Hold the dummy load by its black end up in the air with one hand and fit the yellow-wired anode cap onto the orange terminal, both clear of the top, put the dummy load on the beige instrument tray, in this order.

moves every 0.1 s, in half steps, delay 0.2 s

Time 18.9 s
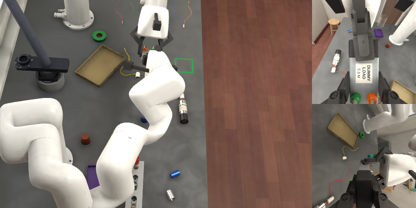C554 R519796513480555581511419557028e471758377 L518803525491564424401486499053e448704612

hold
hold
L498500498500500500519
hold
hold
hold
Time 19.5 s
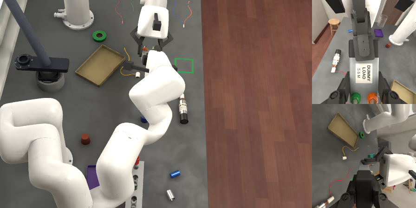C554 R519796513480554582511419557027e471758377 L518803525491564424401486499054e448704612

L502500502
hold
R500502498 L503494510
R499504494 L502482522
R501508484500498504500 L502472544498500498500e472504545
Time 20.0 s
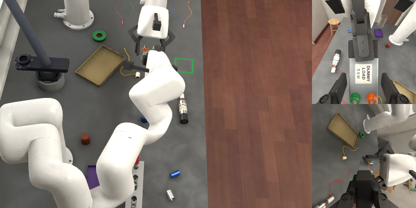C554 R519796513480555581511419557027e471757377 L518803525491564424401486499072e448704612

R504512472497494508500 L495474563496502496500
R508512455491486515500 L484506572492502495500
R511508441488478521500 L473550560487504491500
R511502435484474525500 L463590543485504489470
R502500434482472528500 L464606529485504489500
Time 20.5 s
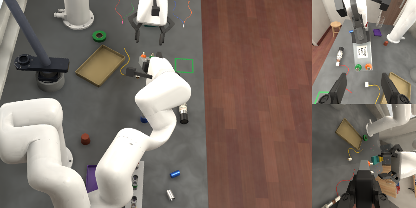C554 R520798506472556578513422561027e469759376 L517800537493561421401489501072e441706622

R488498453482472526500 L469602513485502489500
R476496482486476521500 L478590502487502491500
R471496508489482515500 L487568493491500493500
R477498516493488511500 L497544492494500495500
R491500509497494506500 L501522494
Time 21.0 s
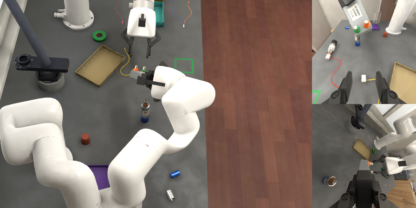C554 R517798496446556563514433573027e476758380 L509823542495552415400498504046e453705611

R496500504
L500502500
hold
hold
hold
hold
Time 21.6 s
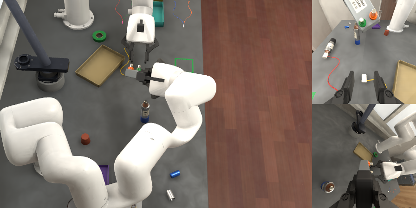C554 R515798497442556559513435575027e479757382 L509828541496550413400500504042e460706603

L499518492
L499538486
L496554480
L500552480
L499544484
R500498500500500500500 L499530488
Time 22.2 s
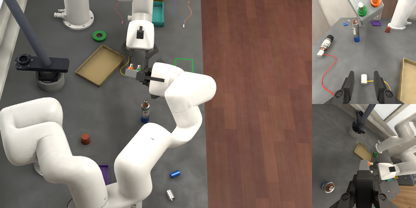C554 R515798497442556559513435575027e479757382 L509835538496550414400499504042e466708595

L499516494
hold
hold
L500500500500500500460
R500500500 L500500500500500500460
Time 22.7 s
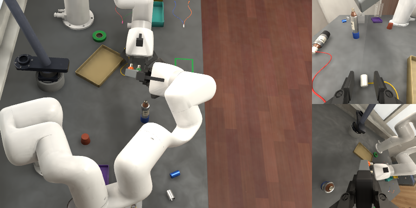C554 R515798497442556559513435575027e479756382 L509841536496550413400500504042e472712587

L500500500500500500460
L500500500500500498463
hold
L498500500500500500500
hold
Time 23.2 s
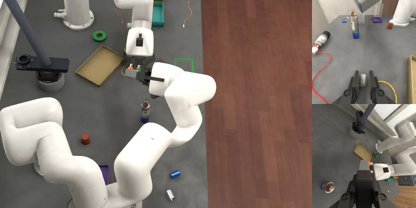C554 R515798497442556559513435575027e479756382 L509841536497550413400500504017e471712587

L500500500
hold
hold
L500480500
R500500498 L502458498502500498500
R493498487496496504500 L507430483505500490500
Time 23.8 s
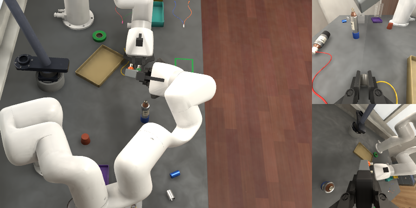C554 R515798497442556559513435575027e479757382 L509841536496550413400500504015e471712587

R486496475495492506500 L507416467510502481500
R483492467493490509500 L510408449516504473500
R481492465491488509500 L511410439518504472500
R481492465491488511500 L510412431518504470500
R481490465491488511500 L506412427518504472500
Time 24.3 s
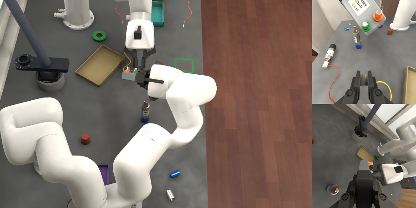C554 R513797494438556555512438577027e479756382 L510824531501555416401511505015e456705604

R481490465491490511500 L498416428520506472500e478500530
R481488467491488509500 L492414428520506472500
R483486467491488509500 L481412435520506472500
R486482471491488511500 L467412443518506474500
R491478483491488511500 L446416458518506472500
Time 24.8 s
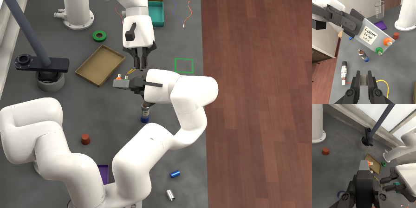C554 R508795484428554543509446583027e478753383 L510802513513566426407534514015e447705615

R498474498491488511500 L424430476518506474500
R505474516491488509500 L409462492520508474500
R508480523491490509500 L409494498520508476500
R506488520495492506500 L437520489517506485500
R503494510 L472518474
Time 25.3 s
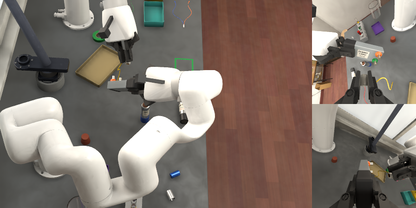C554 R507790482421551533506452588027e483751387 L497785505523572435416549525015e432707623

L496514474
L497508484500502500500
hold
R500500500 L500502498
hold
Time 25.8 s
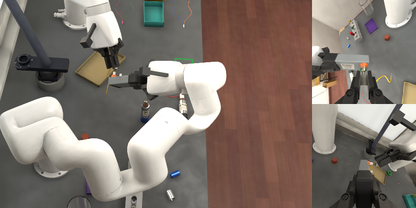C554 R507788485418550529504454589027e487750391 L488789502527575440421553531015e428708619

hold
L500498500
hold
hold
hold
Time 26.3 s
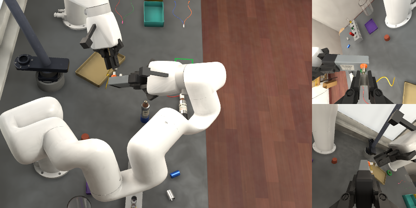C554 R507788485418550529504454589027e487750391 L488789501527575440421553531015e428707618

hold
hold
hold
hold
hold
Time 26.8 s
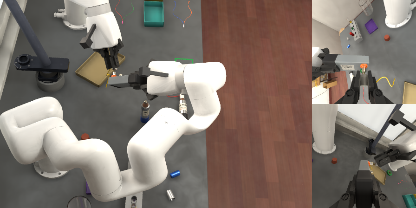C554 R507788485418550529504454589027e487750391 L488789502527575440421553531015e428707618

hold
hold
hold
hold
hold
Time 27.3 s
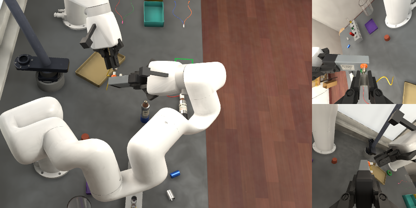C554 R507788485418550529504454589027e487750391 L488789502527575440421553531015e428707618

L499502494500498500500
L499504490
L499506484
L498510482498502496500
L498514478497506484500
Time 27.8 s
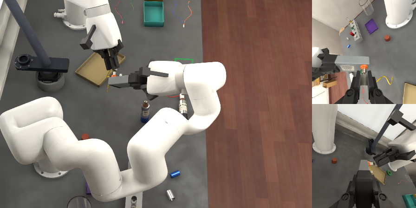C554 R507788485418550529504454589027e487750391 L488790501527575440421553530015e428707617

L496514476496510470500
L494512478495514462500
L495510482495516462500
L495506486495516466500
L495506488497516470500e513498465
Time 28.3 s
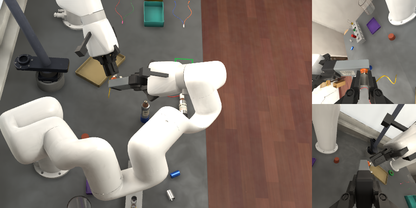C554 R508789484419552527502456590028e487749391 L488793497537568436434568534015e430706609

L497504492500516472500e519498466
L497504492500516472500
L498504494500516472500
L497504492500516472500
L495504492500516472500e545498460
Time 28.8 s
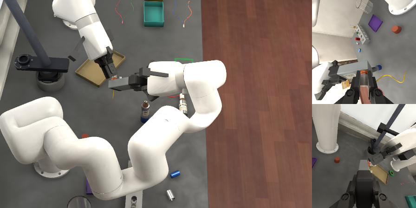C554 R508789484419552526501456590028e487749391 L487794496544557431455581538015e431706603

L495502492500514474500e539500463
L495500492501510484500
L498498494e505500492
L500494502502506500500e493498517
L501490512504508502500e493496537
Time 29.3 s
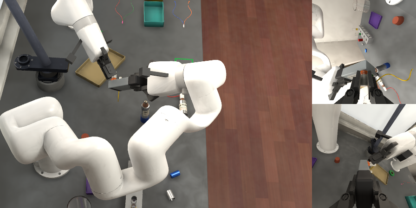C554 R508789484419552526501457590028e487749391 L487795496549547426477588542015e437706595

R499496506504504504500 L501488516e487496541
R500498504 L501490514
hold
L500498500500500500500
L500500498
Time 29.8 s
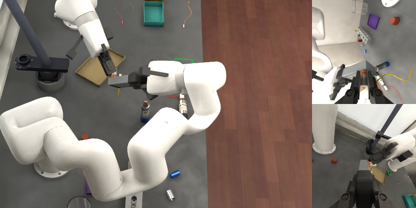C554 R507788485418549530504454589027e487750391 L487793499545549426478587544015e434706602

hold
hold
hold
L500498500500500500515
hold
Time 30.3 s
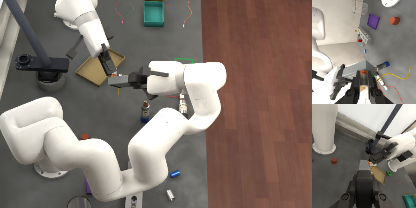C554 R507788485418549529504454589027e487750391 L487793498545549426478587544015e434706602

hold
hold
hold
hold
R500498500 L500500500502502500540
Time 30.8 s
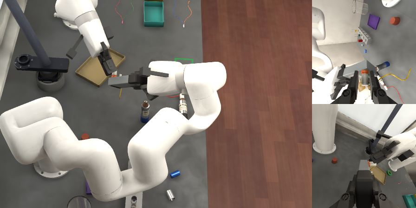C554 R508788485418550529504455589027e487750391 L487792498545549426478587544028e434706602

R498498500502498504500 L500496504504504498540
R498498500502496506500 L499488510503508494540
R496496500505494508500 L497482514507514491540
R494494501505492510500 L497478514509518489533
R490494501507490511500 L501478510509520487500
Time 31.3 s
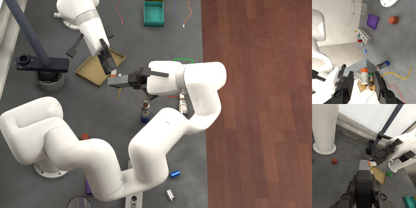C554 R507788485417548528503454589027e488751391 L487791499544550425481587546049e432706604

R490494501507490513500 L504486506509522487500
R492494501507490511500 L508488497509522487500
R492494501505492512500 L507490491509520485500
R490494503505490512500 L507492487507520485500
R490494503505490512500 L507496485507520485500
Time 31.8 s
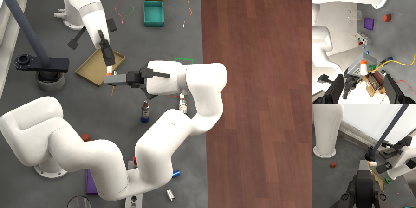C554 R505787485411539524501449586027e492754393 L487787501537551422499584554082e431706613

R490494503507490511500 L504498482505518486500
R490494501507490511500 L500498476505518484500
R490494501505490512500 L498500478505518484500
R490494503505488512500 L500500476503518484500
R492496503505490510500 L500502474501516486500
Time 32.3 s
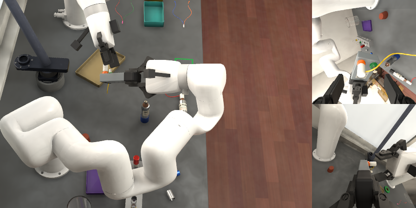C554 R503785486406529518499445583027e496758396 L488786497531550419521579557082e437705609

R494496502505492508500 L504510472501512488500
R496496500502496506500 L506510473501508492500
L506514477
L505506486
hold
